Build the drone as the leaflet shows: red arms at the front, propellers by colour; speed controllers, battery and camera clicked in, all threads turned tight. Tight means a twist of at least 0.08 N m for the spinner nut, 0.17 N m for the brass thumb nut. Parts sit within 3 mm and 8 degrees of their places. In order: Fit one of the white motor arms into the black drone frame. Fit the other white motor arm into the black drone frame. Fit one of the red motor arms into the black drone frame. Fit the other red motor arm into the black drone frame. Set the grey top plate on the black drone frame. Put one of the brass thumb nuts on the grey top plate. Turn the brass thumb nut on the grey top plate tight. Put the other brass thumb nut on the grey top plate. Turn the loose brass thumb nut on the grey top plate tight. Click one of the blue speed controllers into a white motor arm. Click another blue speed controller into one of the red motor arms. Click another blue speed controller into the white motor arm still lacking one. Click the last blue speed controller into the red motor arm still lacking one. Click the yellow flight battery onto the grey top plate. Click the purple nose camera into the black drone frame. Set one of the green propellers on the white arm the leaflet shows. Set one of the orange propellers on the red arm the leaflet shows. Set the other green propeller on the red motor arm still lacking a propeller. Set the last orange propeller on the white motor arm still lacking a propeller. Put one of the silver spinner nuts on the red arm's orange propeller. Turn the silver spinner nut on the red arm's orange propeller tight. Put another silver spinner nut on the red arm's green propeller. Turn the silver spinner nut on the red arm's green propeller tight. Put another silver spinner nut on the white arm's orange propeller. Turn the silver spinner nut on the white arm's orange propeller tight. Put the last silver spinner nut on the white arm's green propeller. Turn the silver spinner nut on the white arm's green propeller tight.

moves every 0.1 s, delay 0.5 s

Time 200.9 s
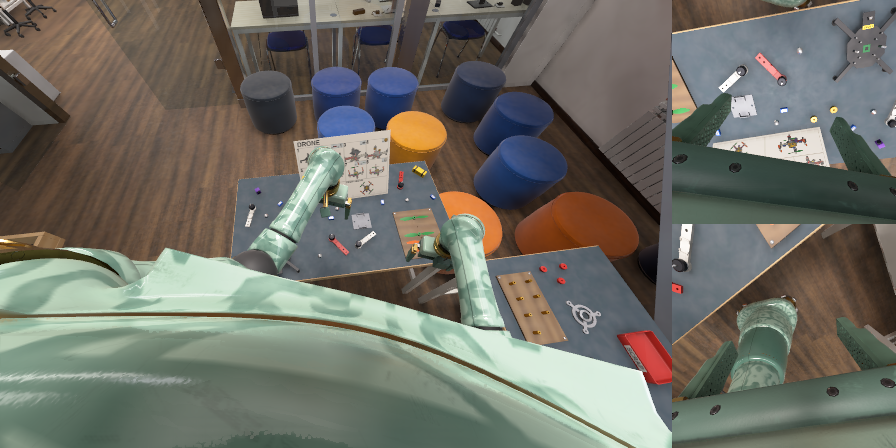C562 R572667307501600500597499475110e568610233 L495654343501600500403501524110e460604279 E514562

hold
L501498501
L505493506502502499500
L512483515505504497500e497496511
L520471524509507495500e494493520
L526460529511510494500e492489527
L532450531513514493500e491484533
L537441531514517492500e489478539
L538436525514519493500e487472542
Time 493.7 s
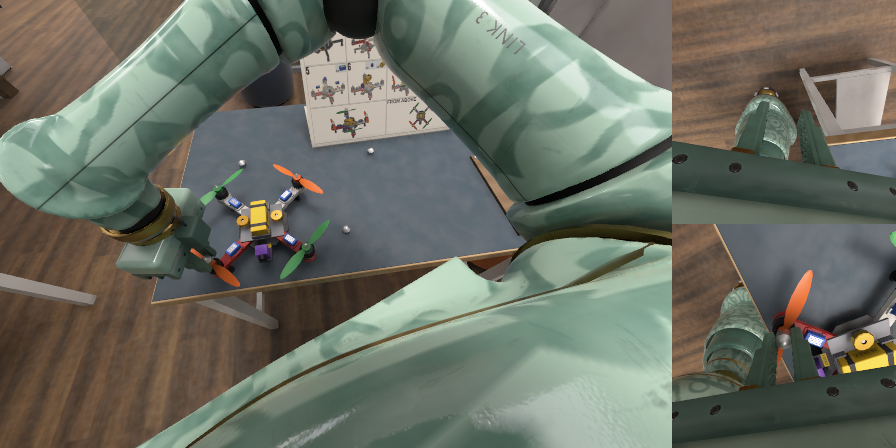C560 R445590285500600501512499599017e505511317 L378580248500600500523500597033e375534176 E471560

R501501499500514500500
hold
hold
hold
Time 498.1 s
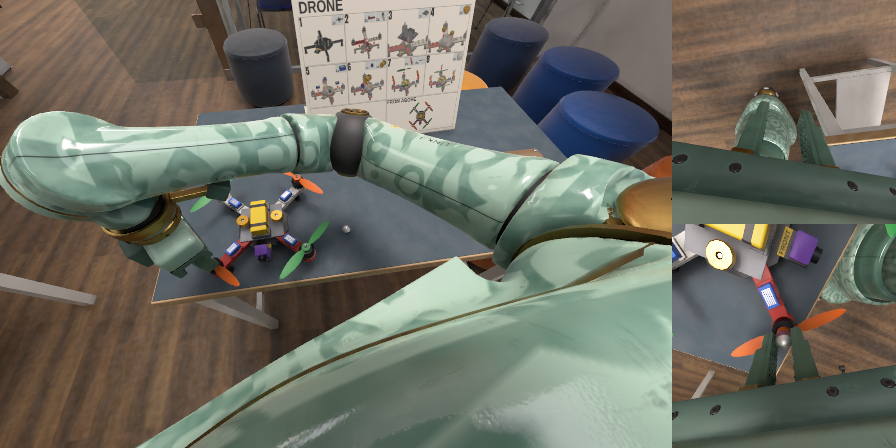C560 R445590285500600501571501430017e506557318 L378580248500600500523500597033e375534176 E471560

R501500499500562499500
R501500499500562500500
R501500499500561500500
R501500499500561499500
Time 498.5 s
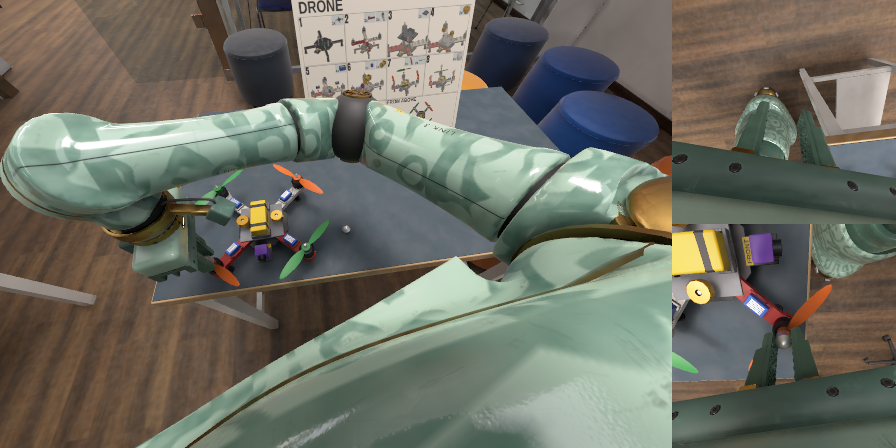C560 R445590285499600501521502402017e507552320 L378580248500600500523500597033e375534176 E471560

R501500499500561499500e499479500
R501501499500561499500
R501501499500562499500
R501501499500561499500
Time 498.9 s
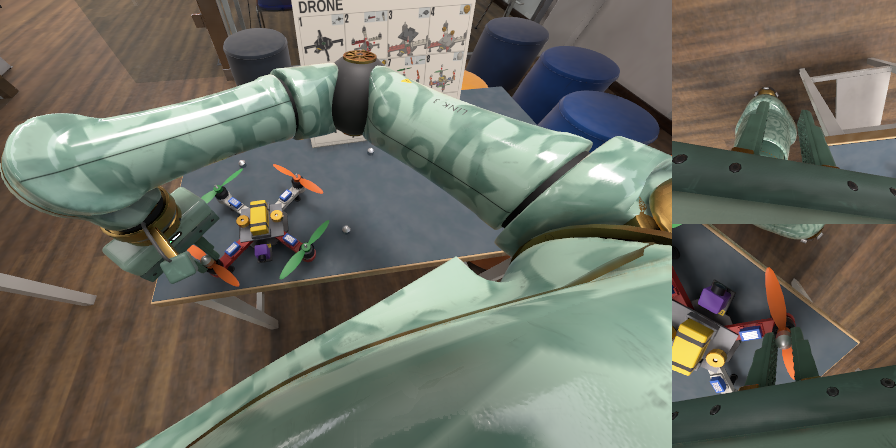C560 R445590285499600501437501423017e507542322 L378580248500600500523500597033e375534176 E471560

R501501499500561499500
R502501499500561499500
R502501499500562499500
R502501499500562499500
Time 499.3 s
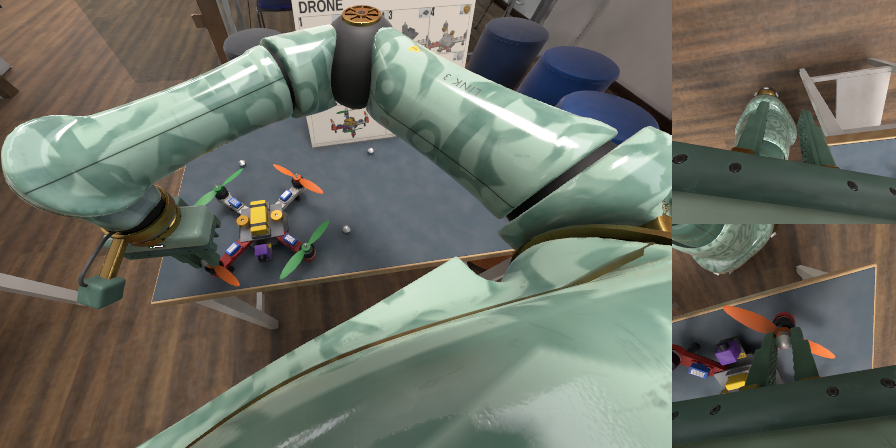C560 R445590285500600501400500501017e507532323 L378580248500600500523500597033e375534176 E471560

R502501499500562499500
R502501499500558499500
R502501499500545499500
R502501499500530499500
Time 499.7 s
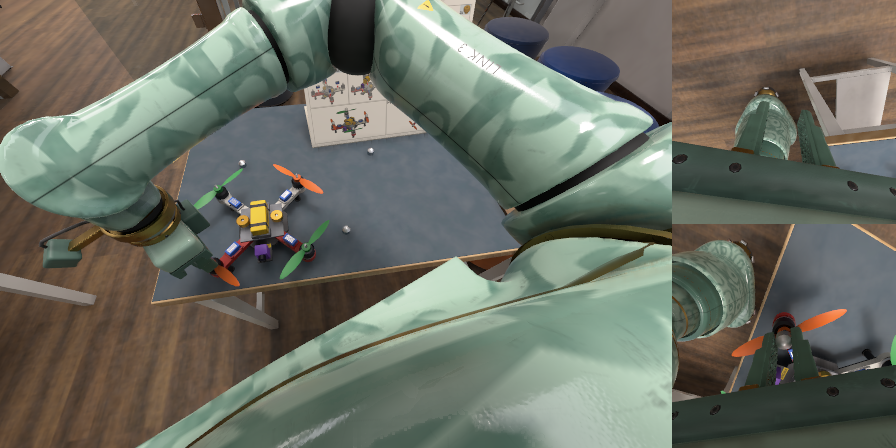C560 R445590285500600501438499578017e506522321 L378580248500600500523500597033e375534176 E471560

R502501498500522500500
R502501498500520500500
R502501498500519499500
R502501498500522499500
